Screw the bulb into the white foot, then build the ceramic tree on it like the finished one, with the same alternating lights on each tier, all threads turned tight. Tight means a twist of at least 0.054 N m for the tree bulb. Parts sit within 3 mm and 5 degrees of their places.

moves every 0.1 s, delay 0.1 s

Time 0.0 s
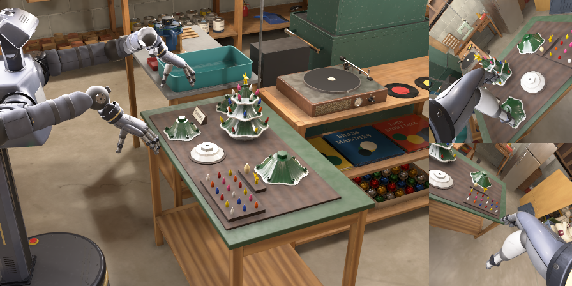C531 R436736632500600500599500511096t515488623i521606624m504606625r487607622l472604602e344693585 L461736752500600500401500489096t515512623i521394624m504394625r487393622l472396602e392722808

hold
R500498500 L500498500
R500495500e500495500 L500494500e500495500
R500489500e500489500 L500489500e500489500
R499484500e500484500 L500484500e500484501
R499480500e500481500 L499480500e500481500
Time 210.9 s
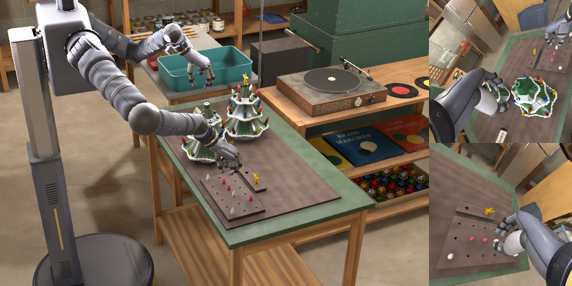C531 R507781669500600500600500502019t515530625i524564626m506564625r490540566l479539559e448695605 L481731751502600501403502525034t515478624i524429625m506429625r490460566l479461559e409723811

R482510517500495500500 L473488546
R481511519500495500500 L473490546500500501500
R481513518500494500500 L473491547
R482513517500494500500 L473493547
R484513516500495500500 L473493547500500501500
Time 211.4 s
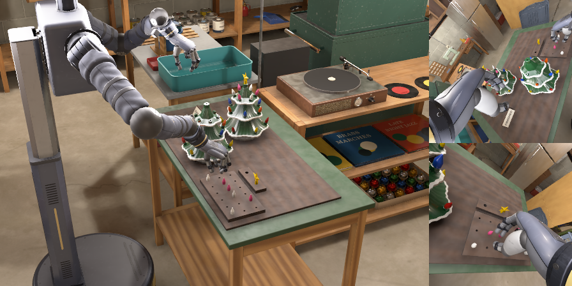C531 R498786677500600500599500511019t515530625i524564626m506564625r490540566l479539559e448700608 L467726773502600501403501525034t515478624i524429625m506429625r490460566l479461559e395722826

R487512513500496500500 L473494547
R489511510500497500500 L473495547499500501500
R492510508500497500500 L473496547
R495509505 L473497547
R497509502 L473497547
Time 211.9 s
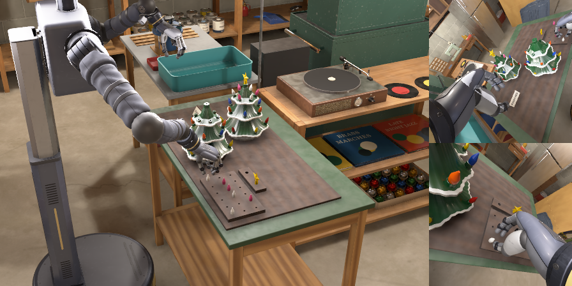C531 R491793684500600500598500519019t515530625i524564626m506564625r490540566l479539559e448705611 L452722799501600500403501525034t515478624i524429625m506429625r490460566l479461559e370715841

R499511500 L473498546
R500511500 L476499542e456478507
R500510500 L480499536
R500509499 L486500526
R500506500 L491500516
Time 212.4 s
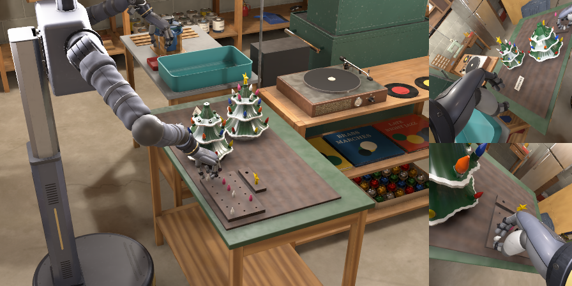C531 R491798685500600500598500519019t515530625i524564626m506564625r490540566l479539559e448708613 L439721822501600500403501525034t515478624i524429625m506429625r490460566l479461559e344703847

R501503500 L496500507
hold
hold
L500500500
Rt500506500i500494500m500496500
Ri500493500m500495500
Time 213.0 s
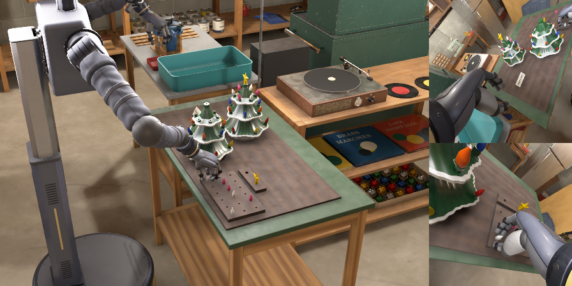C531 R491800685500600500598500519019t515530625i524564626m506563625r490540566l479539559e448709613 L436721827501600500403501525034t515478624i524429625m506429625r490460566l479461559e340701847

Rt500507500i499493500m500495500
Rt500506499i499493499m500495499
Rt500506499i500493499m500495499
Rt500503499i500498499m500499500
Rt500507498i499498499m500498499r500500499
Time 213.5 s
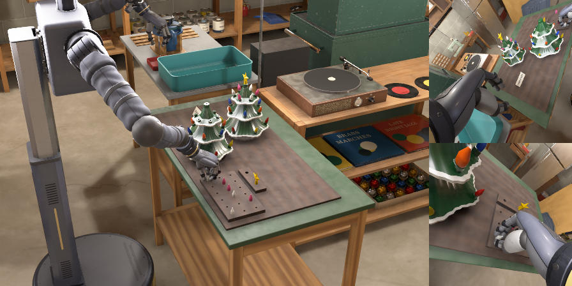C531 R491800685500600500598500519005t515536625i524554626m506557625r490540566l479539559e448709613 L436721827500600500403500525034t515478624i524429625m506429625r490460566l479461559e340701847

Rt501510496i499497498m500497498r500500497l501501498
Rt501510497m500496498
Rr500500497l501500497
R500499500t500508498i499496499m500495498r500500497l500500498e503497500
R500493500
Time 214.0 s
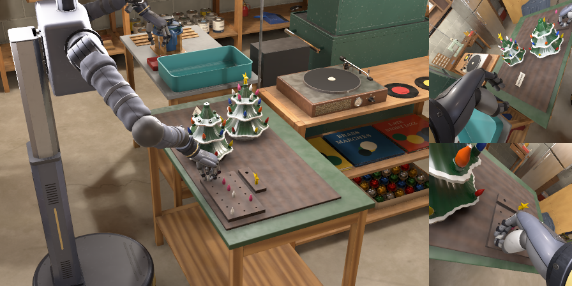C531 R491800685500600500598500519003t515538624i524554625m506558625r490540563l479539556e448709613 L436721827500600500403500525034t515478624i524429625m506429625r490460566l479461559e340701847

R500486500r500500497l500500498
R499477501499499500500
R497469503498497500500r500500497l500501498
R494461507497494501500
R490456513496492501500
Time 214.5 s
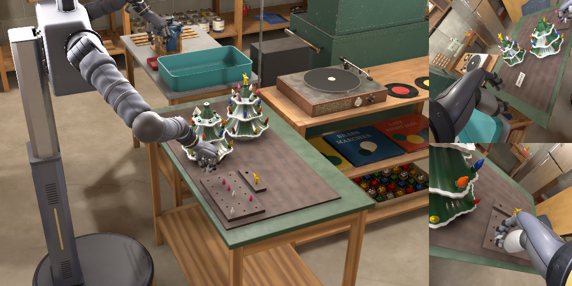C531 R490788686500600498598500522003t515538625i524554625m507558625r490540559l479540553e449704611 L436721827500600500403500525034t515478624i524429625m506429625r490460566l479461559e340701847

R484458521495492501500r500501499l500501498e510489504
R479463527494492501500e514496512
R475469533494491500500e517504519
R473475537494491500500t501508498r499501499
R474478540495491500500
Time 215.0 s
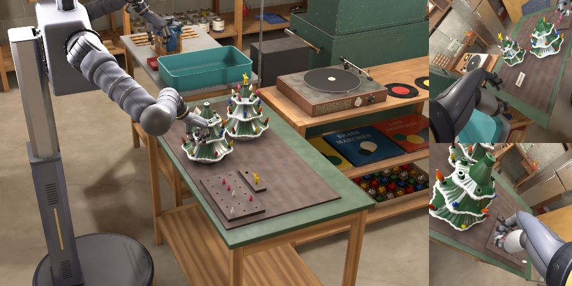C531 R479768699501599488593504537003t515538625i524554625m507558625r490541557l478541551e455700614 L436721827500600500403500525034t515478624i524429625m506429625r490460566l479461559e340701847

R478478542495491500500
R484479544494491500500e525510549
R492479546494491500500e525505554
R501479547495491499500e522499553
R509479547495491499500
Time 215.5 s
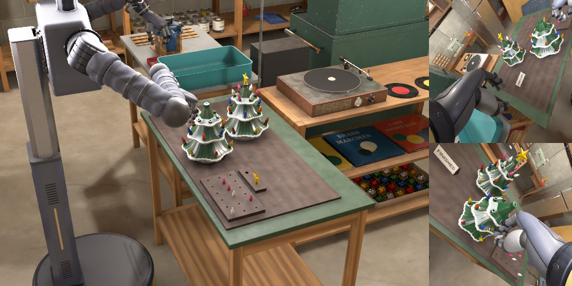C531 R470756722504598478585508552003t516538625i524554625m507558625r490541557l478541551e467707638 L436721827500600500403500525034t515478624i524429625m506429625r490460566l479461559e340701847

R516480545495492499500
R520483543495492499500
R522488539496492499500
R520495533497493499500
R516507520498496499500
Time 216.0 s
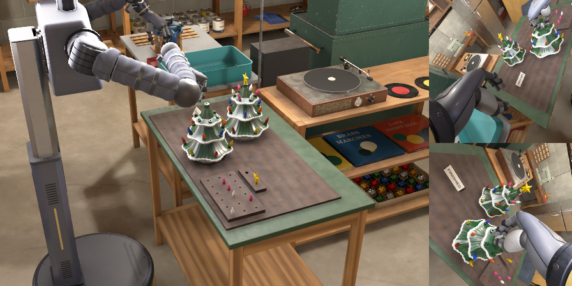C531 R480747745509595470576512563003t516538625i524554625m507558625r490541557l478541551e474702663 L436721827500600500403500525034t515478624i524429625m506429625r490460566l479461559e340701847

R511516508499497499500
R506517499
R503512496
R501507497
hold
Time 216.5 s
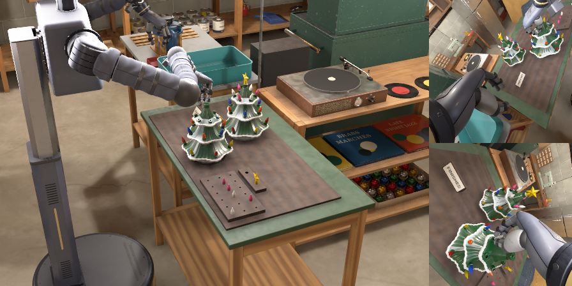C531 R485754748511594469574513566003t516538625i524554625m507558625r490541557l478541551e474704667 L436721827500600500403500525034t515478624i524429625m506429625r490460566l479461559e340701847

hold
hold
R500501499
R500503499500501499500e501498501
R500505498
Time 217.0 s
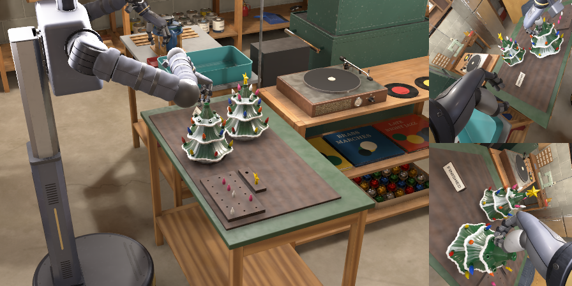C531 R485755748512594469574513566003t516538625i524554625m507558625r490541557l478541551e474704667 L436721827500600500403500525034t515478624i524429625m506429625r490460566l479461559e340701847

R500506498500500500500
hold
hold
hold
R500501499
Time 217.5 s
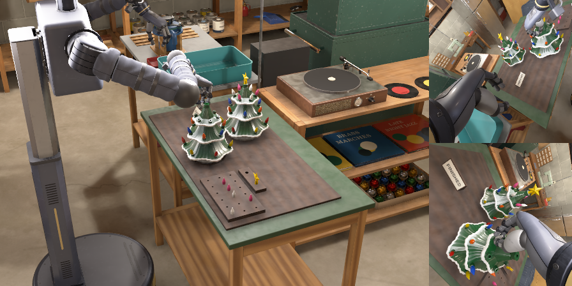C531 R485756748512594469575512565003t516538625i524554625m507558625r490541557l478541551e474704666 L436721827500600500403500525034t515478624i524429625m506429625r490460566l479461559e340701847

R499503498
R499504498
R500504498
hold
R500502499
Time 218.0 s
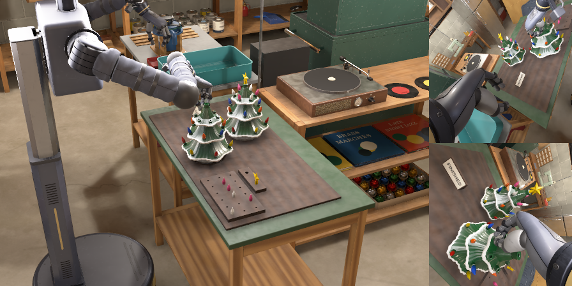C531 R485758747512594469575512566003t516538625i524554625m507558625r490541557l478541551e473705666 L436721827500600500403500525034t515478624i524429625m506429625r490460566l479461559e340701847

hold
hold
R500501499t500506498i499497499m500496498r500501500
Rt500502500i500499500m500499500
R500500500t500499500i500501500m500501500r500499500
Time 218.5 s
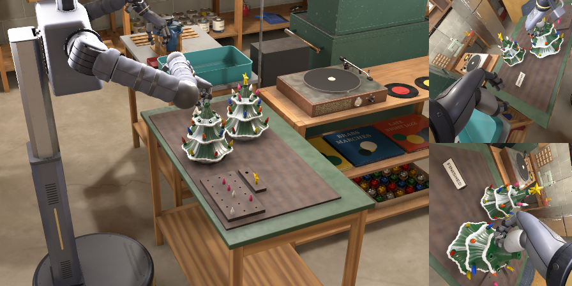C531 R484758747512594469575512566003t516538625i524554625m507558625r490542557l478541551e473705666 L436721827500600500403500525034t515478624i524429625m506429625r490460566l479461559e340701847

Rt500498500i500502500m500502500r500499500
R500500500t500497500i500504500m500504500
R500499500t500496500i500505500m500504500
R500498500t500494500i500508500m500506500r500500503l500500503
R500496501t500496499i499505500m500502500r500499503l500499503
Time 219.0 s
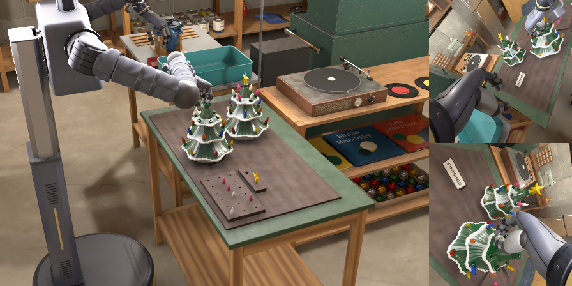C531 R484758747512594469575512565012t515533625i524559626m507562625r490541557l478541551e473705666 L436721827500600500403500525034t515478624i524429625m506429625r490460566l479461559e340701847

R499490503r500501505l501498506
R498484505r500499505
R499477503500501500500l501499504
R500472498501503501500r500499503
R505471483503505501500r500500502l500500502
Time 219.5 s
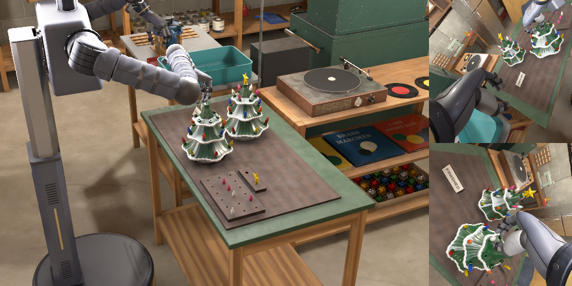C531 R484749748511594469575512565018t515530624i523563626m507564625r490540564l479539558e474702668 L436721827500600500403500525034t515478624i524429625m506429625r490460566l479461559e340701847

R510476467503507501500e503487467
R514484455504508501500e499489455
R516492450505509501500e494492448
R516501449505509502500
R516506450505509501500
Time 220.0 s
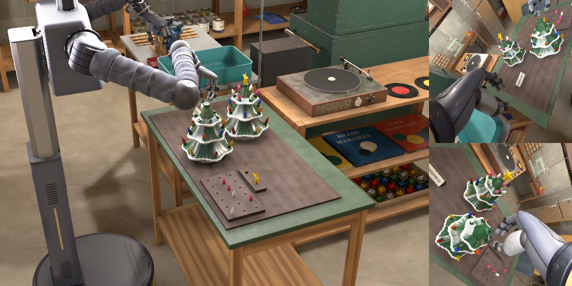C531 R491740725505597476584509553018t515530624i523563626m507564625r490540566l479539560e473696643 L436721827500600500403500525034t515478624i524429625m506429625r490460566l479461559e340701847

R515512451504509501500
R514515452504509501500
R514521454505509500500
R514525456505509500500
R513530458505509500500
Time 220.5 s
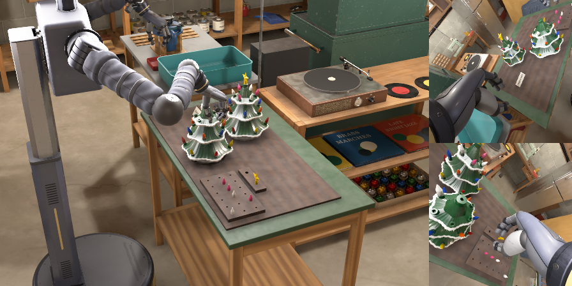C531 R499750700500599485592506538018t515530624i523563626m507564625r490540566l479539560e460696618 L436721827500600500403500525034t515478624i524429625m506429625r490460566l479461559e340701847

R511535462505510500500e479497475
R510540467505510500500e483500482
R509543472505509499500e486505488
R507546476505509499500
R505548481505509499500
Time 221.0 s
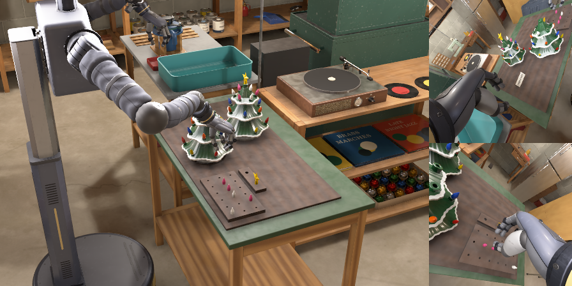C531 R504770684499600494597503524018t515530624i523563626m507564625r490540566l479539560e452696610 L436721827500600500403500525034t515478624i524429625m506429625r490460566l479461559e340701847

R503549487504508499500
R502547492503507499500
R501540496502505499500
R500532499501502499500
R500523500e501510508
